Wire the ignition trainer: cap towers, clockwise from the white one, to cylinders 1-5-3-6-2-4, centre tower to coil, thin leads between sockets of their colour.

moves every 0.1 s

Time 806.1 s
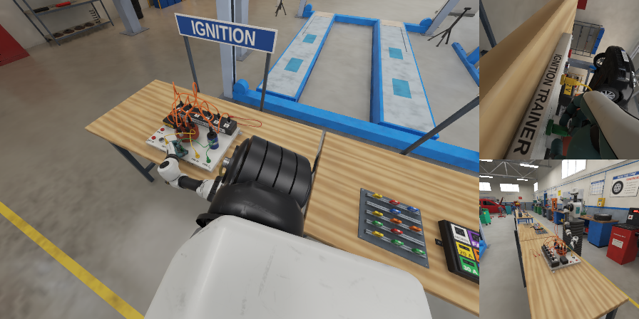C555 R422672390545546576417490555013t517527607i517567607m507544573r490540565l479539559e487626303 E427555

Rt500499500i500501501l500500501
Ri500499501r500500501
hold
Rt500501500
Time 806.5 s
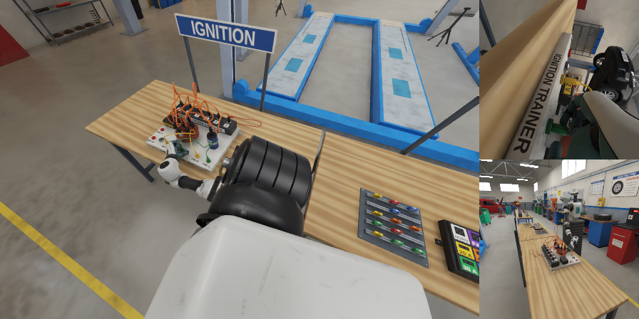C555 R422672390545546577417490555014t517526607i517568608m507543574r490540566l478539560e487626304 E427555

R501497500
hold
Rm499501500
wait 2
R496495492m500500501
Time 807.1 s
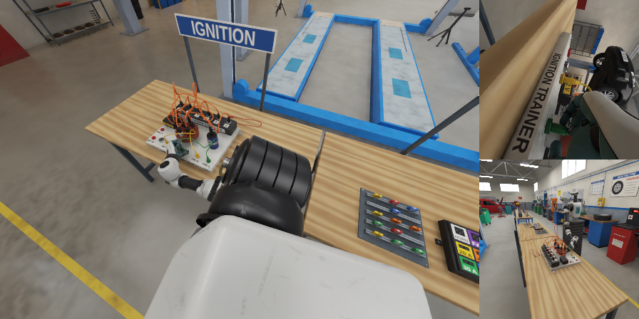C555 R422672390545546577417490555014t517527607i517567608m506544574r490540566l478539560e488626304 E427555

R492491484
R491486476501499500500
R495480471502498501500
R509470469505496503500
